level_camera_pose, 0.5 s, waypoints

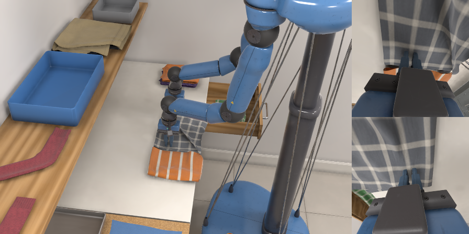R 15 1309 1723, -1 100 0, -99 0 13, 13. L -10 1309 1482, 0 100 0, 99 0 -13, 12. Base. Camera 2083, 1 62 79, 100 -2 0
R504827681499600500401500513013 L498827620500600500599500487012 B500500500

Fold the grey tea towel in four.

R508828680500600500401500513013 L503827620500600500599500487012
